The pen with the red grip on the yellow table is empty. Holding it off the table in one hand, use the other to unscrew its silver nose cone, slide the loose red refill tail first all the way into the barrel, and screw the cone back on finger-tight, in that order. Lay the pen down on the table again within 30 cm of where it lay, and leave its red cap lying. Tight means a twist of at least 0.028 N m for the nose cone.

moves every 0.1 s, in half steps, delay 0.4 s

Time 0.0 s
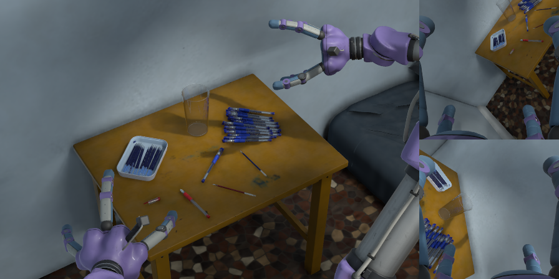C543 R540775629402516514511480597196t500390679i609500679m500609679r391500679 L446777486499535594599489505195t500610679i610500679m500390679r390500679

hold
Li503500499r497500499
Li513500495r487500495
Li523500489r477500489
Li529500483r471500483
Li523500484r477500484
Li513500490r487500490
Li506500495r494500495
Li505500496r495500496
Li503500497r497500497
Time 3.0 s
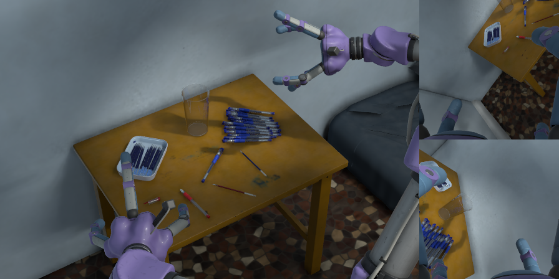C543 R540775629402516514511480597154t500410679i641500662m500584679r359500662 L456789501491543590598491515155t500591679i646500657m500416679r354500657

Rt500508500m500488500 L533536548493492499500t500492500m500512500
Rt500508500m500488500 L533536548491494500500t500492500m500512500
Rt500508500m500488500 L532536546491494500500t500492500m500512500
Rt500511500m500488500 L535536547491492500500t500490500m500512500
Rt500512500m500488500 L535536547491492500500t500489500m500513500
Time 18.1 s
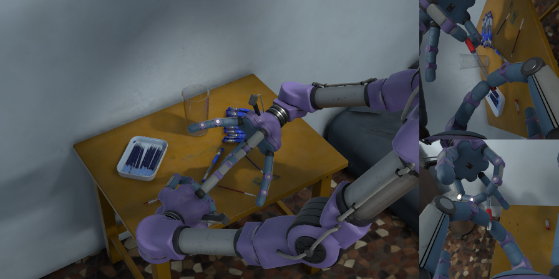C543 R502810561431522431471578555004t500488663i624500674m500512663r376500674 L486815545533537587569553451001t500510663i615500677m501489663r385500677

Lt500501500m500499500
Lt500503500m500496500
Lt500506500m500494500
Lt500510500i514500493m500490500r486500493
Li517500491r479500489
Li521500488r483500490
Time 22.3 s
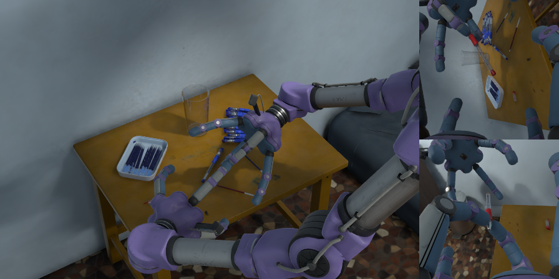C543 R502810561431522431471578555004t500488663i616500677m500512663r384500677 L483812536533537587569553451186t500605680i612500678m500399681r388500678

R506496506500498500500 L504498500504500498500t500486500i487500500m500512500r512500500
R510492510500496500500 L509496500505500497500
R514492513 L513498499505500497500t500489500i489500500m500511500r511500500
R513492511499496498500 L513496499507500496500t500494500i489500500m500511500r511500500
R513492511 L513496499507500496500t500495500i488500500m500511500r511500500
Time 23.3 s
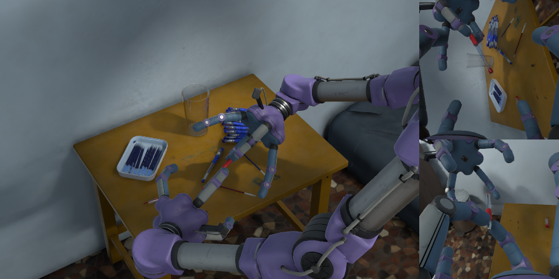C543 R505808564433523429470579554004t500488663i616500677m500512663r384500677 L486810536534530589571554454161t500592679i588500679m500412679r411500679

R511490512500496500500 L513496499507500496500t500491500i488500500m500512500r512500500
R512492509497496499500 L512496498507500496500t500491500i488500500m500512500r512500500
R512492509497496499500 L513496499507500496500t500491500i488500500m500512500r512500500
R515492510499494498500 L513496499507500496500t500491500i488500500m500512500r512500500
R515490510499494498500 L513498499507500496500t500489500i488500500m500512500r512500500
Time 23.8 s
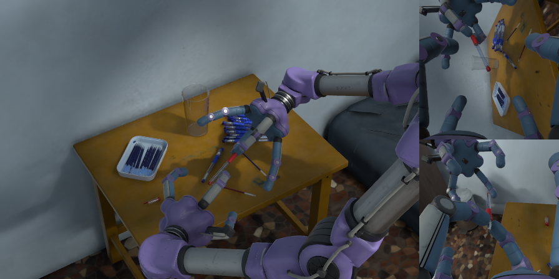C543 R509806567436523427468579552004t500488663i616500677m500512663r384500677 L490809535534524591573554458129t500579679i569500679m500430679r429500679

R512490509499494498500 L511496499507498496500t500488500i488500500m500512500r512500500
R511490508497494499500 L511496499507498496500t500488500i488500500m500513500r513500500
R512490509 L512496498505500497500t500488500i488500500m500513500r513500500
R512492509499496498500m500489492 L513496499505500497500t500487500i487500500m500513500r513500500
R515492510499494498500 L513496499507500496500t500487500i487500500m500513500r513500500
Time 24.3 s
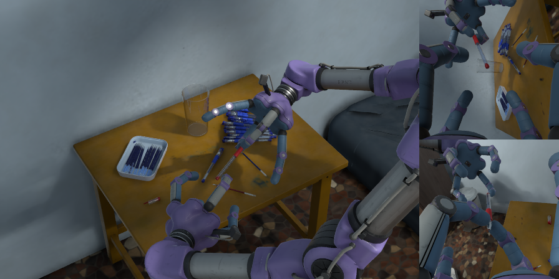C543 R512803570439522424467580550004t500488663i616500677m500512663r384500677 L493808535535517592575554462099t500565679i553500679m500446679r445500679

R512490509499494498500 L513496499507500496500t500487500i487500500m500513500r513500500
R512490509499494498500 L513496499507500496500t500487499i487500499m500513499r513500499
R510490506497494499500 L513496499507500496500t500487499i488500499m500512499r513500499
R509492504497494499500 L513498499507500496500t500488500i494500500m500506500r506500500
R509492500499494498500 L513496499507500496500t500489500i496500500m500505500r505500500
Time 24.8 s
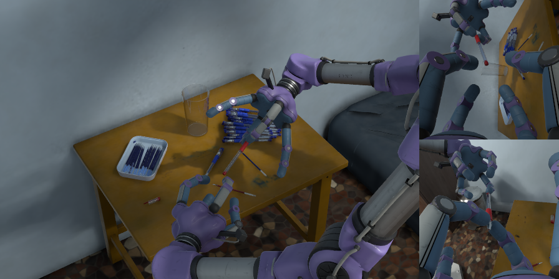C543 R516801572443522421466581547004t500488663i616500677m500512663r384500677 L497806535534510593577553466056t500543679i532500679m500467680r466500680

R509492500499494498500 L513496499505500497500t500497500i498500499m500502499r502500499
R510494501499492498500 L512496498505498497500t500497498i492500496m500509496r510500496
R510492501499492498500 L513496499507498496500t500496500i499500500m500501500r502500500
R510492501497494499500 L513496499508500498500t500495499i495500498m500505498r505500498
R508492502497494499500 L512496500508500498500t500492496i490500494m500510494r510500494
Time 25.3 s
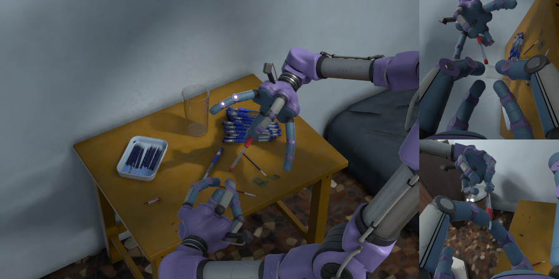C543 R518798573448522418465582545004t500488663i616500677m500512663r384500677 L500805535534504594579553469028t500526679i522500679m500478679r477500679

R508492502499494498500 L512498498507500496500t500499501i502500501m500497501r498500501
R507490501499494498500 L512498498507500496500t500498500i498500500m500502500r502500500
R507494496499492498500 L513496499505500497500t500495498i493500497m500507497r507500497
R506494494499492498500 L513496499505500497500t500501501i505500502m500495502r495500502
R504494491499494498500 L513496499507500496500
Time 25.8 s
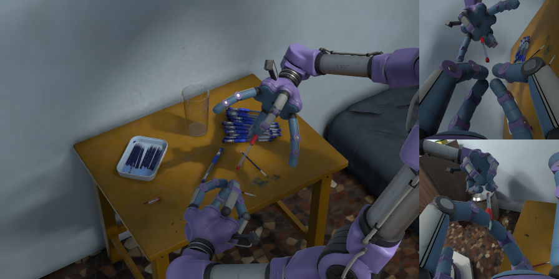C543 R521796573453521414463583541004t500488663i616500677m500512663r384500677 L503804535533497594580553473012t500519676i513500674m500487674r487500674

R501496490497494499500 L512496500507500496500
R500498488497494499500 L512496500507500496500
R500496488499494498500 L511496499507500496500i501500501
R502496487499494498500 L513496499507500496500
R500496488498494496500 L513496499507500496500
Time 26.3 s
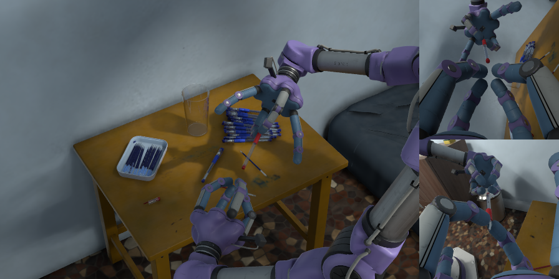C543 R523795572458521412462584538004t500488663i616500677m500512663r384500677 L507803534533491594582552476019t500520678i519500678m500481678r481500678

R500498488498492496500 L513496499505500497500
R500496488499492498500 L513496499505500497500
R500496488499494498500 L513496499507500496500
R501496490499494498500 L512496498507500496500
R501498493 L506498499
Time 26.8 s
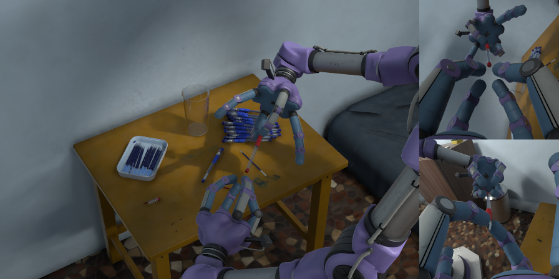C543 R523794569464521409462586535004t500488663i616500677m500512663r384500677 L510801534532484593584550479022t500521679i521500679m500479678r479500678

hold
hold
hold
L508498510500498500500
L513494520500496500500
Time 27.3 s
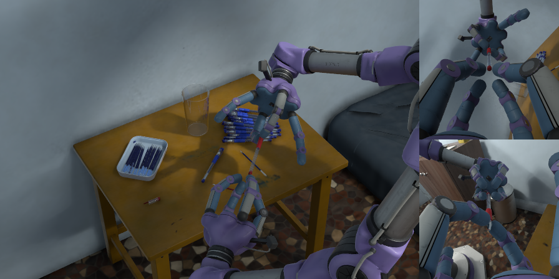C543 R524793566469521407461586532004t500488663i616500677m500512663r384500677 L513800534532479592585549482022t500521679i521500679m500479678r479500678

L515492531
L514492538
L514490542
L514490542
L513490541
L513490541
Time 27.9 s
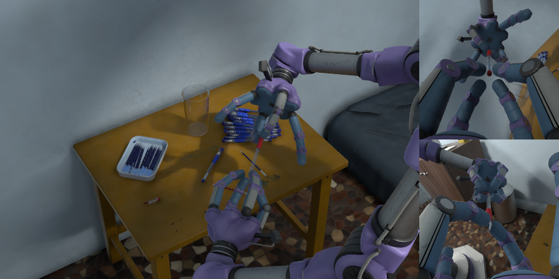C543 R524793566469521407461586532004t500488663i616500677m500512663r384500677 L515799539530479593585549483022t500521679i521500679m500479678r479500678

L514490542
L513492541
L511492537
L511492533
L508494523
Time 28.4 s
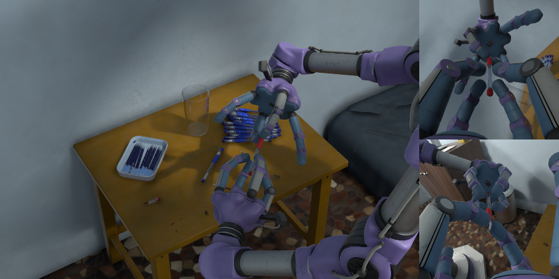C543 R524793566469521407461586532004t500488663i616500677m500512663r384500677 L519796550530479593585549483022t500521679i521500679m500479678r479500678

L504496516
hold
L501500502
hold
Lt500495500i495500500m500504500r504500500
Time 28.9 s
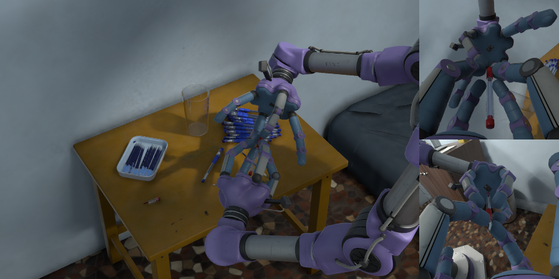C543 R524793566469521407461586532004t500488663i616500677m500512663r384500677 L521795559530479593585549483022t500521679i521500679m500479678r479500678

hold
Lt500495500i495500500m500504500r504500500
Lt500495500i494500500m500505500r505500500
Lt500495500i494500500
Lt500495500i494500500m500505500r505500500
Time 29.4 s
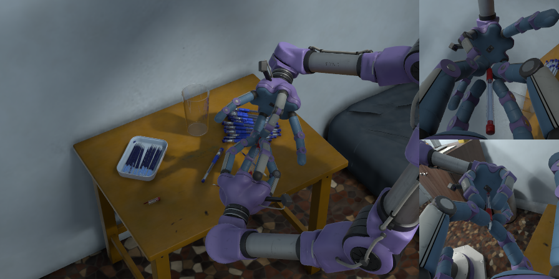C543 R524793566469521407461586532004t500488663i616500677m500512663r384500677 L522794559530479593585549483020t500520679i520500679m500480679r480500679

Lt500500499i498500499m500505500r505500500
Lt500497498i495500497m500503498r503500498
Lt500494496i491500494m500507495r507500495
R500500500 Li491500495m500505496
Li492500496
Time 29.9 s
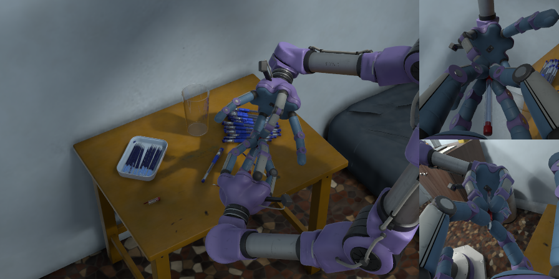C543 R524793566468521407461586532004t500488663i616500677m500512663r384500677 L522795559530479593585549483007t500513680i513500680m500486680r485500680

Lt500495498r506500497
hold
Rt500508493m500489493
hold
Lt500492496i488500494m501510495r511500494
Lt500489494i483500490m501515491r516500491
Lt500489493m501516490r516501490
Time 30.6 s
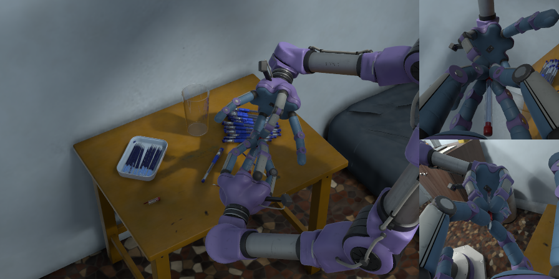C543 R524793566468521407461586532004t500488663i616500677m500512663r384500677 L522794559530479593585549483006t500512679i512500679m500486679r486500679

Lt500489493i482500489m500516490r516501490
hold
hold
Rt500504496m500494496
Rt500500501m500499500
Rt500498500m500502500
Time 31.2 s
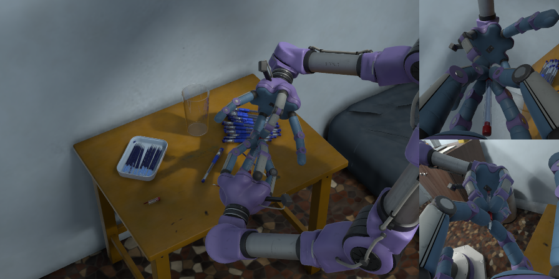C543 R524793566468521407461586532004t500488663i616500677m500512663r384500677 L522794559530479593585549483005t500511678i511500679m500487678r487500678

Rt500496500m500504500
Rt500491499i509500496m500509499r491500496
Ri517500491m500509499r483500491
Rt500496500i522500486m500506500r478500486
Ri518500487m500502500r482500487
Ri512500491r488500491
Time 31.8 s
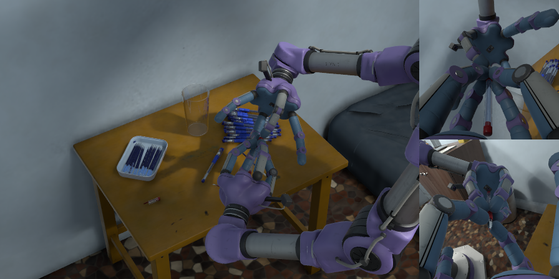C543 R524793566469521407461586532010t500485663i616500677m500514664r384500677 L522794559530479593585549483005t500511678i511500679m500487678r487500678

Ri508500493r492500493
Ri505500496r495500496
hold
hold
Lt500483489i473501482m500524484r525501484
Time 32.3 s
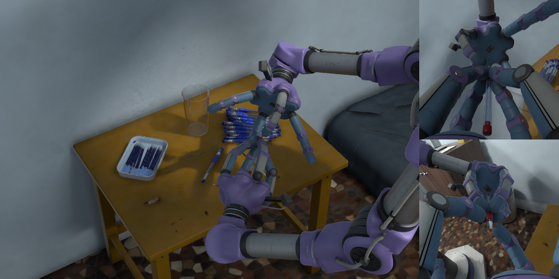C543 R524793566469521407461586532022t500479663i642500661m500521663r358500661 L522794559530479593585549483005t500511678i511500679m500487678r487500678

Lt500477484i465501473m500532476r533501476
Lt500476484m500533476r533501475
Li465501473m500533476
Lr533500475
hold
R501500502 L496500497
R504498511 L484498479503498505500
R508494523 L469496460507496512500
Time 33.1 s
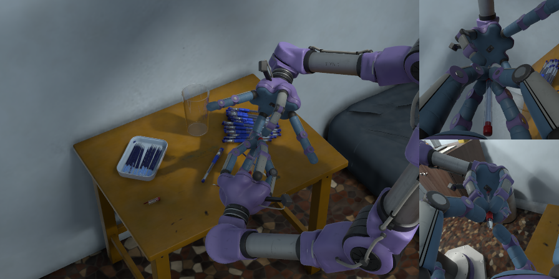C543 R524793566469521407461586532022t500479663i646500658m500521663r354500658 L522794559530479593585549483003t500511678i511500679m500488678r487500678

R508494527 L464496456507494517500
R507496526499500503500 L467498465507494517500
R502500520504496511500 L479504478508494518500
R493508513509492520500 L486510492511494519500
R486512508513490527500 L498518508508494518500t500475483i463501471m501534474r535501473
R485516506514490529500 L507520526508496518500t500473480i460501467m501538470r538501469
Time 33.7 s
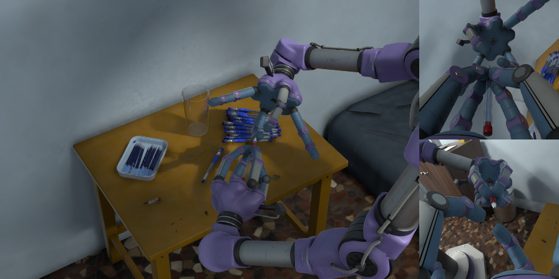C543 R525792570468521407461586532022t500479663i646500658m500521663r354500658 L516794553529479593582556487003t500511678i511500679m500488678r487500678

R484514504515490531500 L517526539507496517500t500472479i459501465m501539469r539501468
R484514504514490529500 L517526543506494515500
R490508503510492518500 L515516528503496510500
L506506511
hold
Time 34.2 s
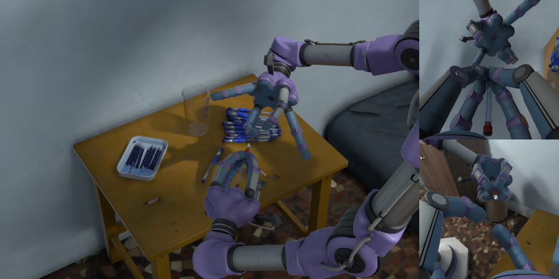C543 R523794574470522407444575535022t500479663i646500658m500521663r354500658 L514797552529476593571570496003t500511678i511500679m500488678r488500678

hold
R498502501489510463500t500503500m500496500
R498502501477520426500t500502499m500497498
R500500500473524410500m500499499
R500498500473524410500t500501500m500498500
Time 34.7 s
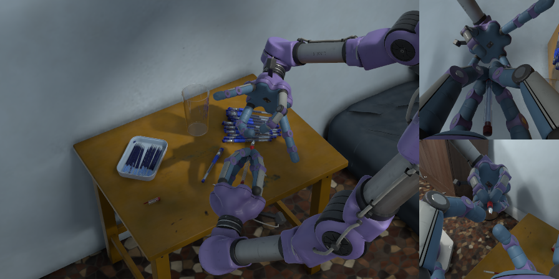C543 R521796574472524407432564536022t500480663i646500658m500521663r354500658 L516800558528476593566575500003t500511678i510500679m500488678r488500678

R500500500472524412500t500502499i499500500m500497499r501500500
R500500500472522412500t500505497i496500504m500492495r504500504
R500500500471522411500t500507495i493500506m500489492r507500506
R500500500471524411500t500499501i502500498m500501501r498500498
R500500500474524412500t500496504m500505505
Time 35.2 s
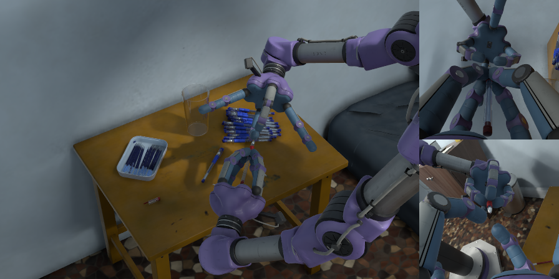C543 R521796574472524407487595529018t500482662i646500658m500519662r354500658 L516800558528476593566575500003t500511678i510500679m500488678r488500678

R500500500474522412500
R500500500479518432500
R500500500488510466500
hold
hold
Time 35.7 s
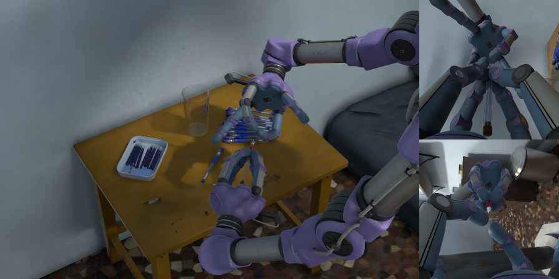C543 R521796574472524407566575500010t500484661i644500660m500514660r356500660 L516801558528476593566575500003t500511678i510500679m500488678r488500678

hold
R498502492501498502500
R495504487498498501500
R493504483
R494504485498498501500
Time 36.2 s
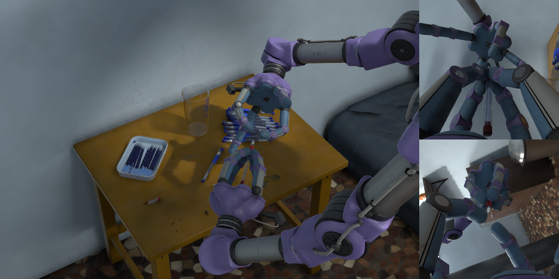C543 R521796574472524407585550487015t500482663i646500657m500517663r354500657 L516800558528476593566575500003t500511678i510500679m500488678r488500678

R495504487
R493504488
R497504486499500498500
R497502486
R496504489
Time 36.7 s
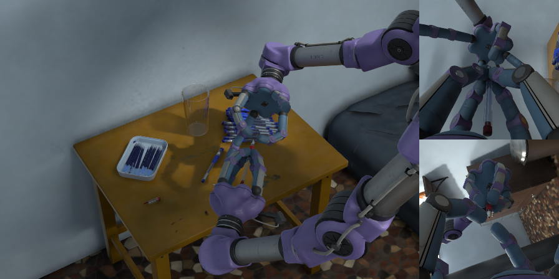C543 R520797571473522406585551488015t500482663i646500657m500517663r354500657 L516801558528476593566575500003t500511678i510500679m500488678r488500678

R497504490
hold
R501500497
hold
hold
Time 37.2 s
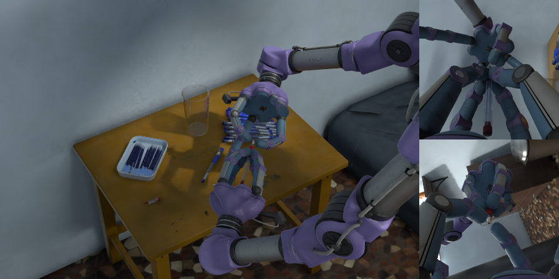C543 R519798567473522406586550488015t500482663i646500657m500517663r354500657 L516801558528476593566575500003t500511678i510500679m500488678r488500678

Rt500505499m500495500
hold
Rt500505500m500495500
Rt500505500m500495500
Rm500495500
Rt500500499m500498498
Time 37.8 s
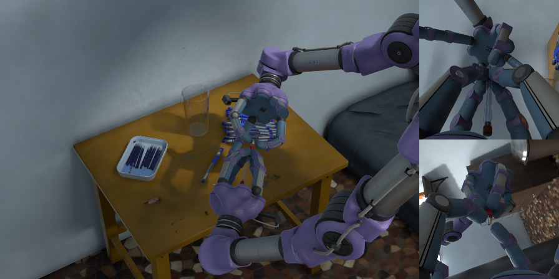C543 R519798567473522406586550487010t500485663i646500657m500515663r354500657 L516801558528476593566575500003t500511678i510500679m500488678r488500678

Rt500502497i496500504m500496495r504500504
Ri493500506m500495495r507500506
Rt500504498i492500506r508500506
Rt500503498i492500506m500496498r508500506
Ri492500506r508500506
Ri492500505r508500505
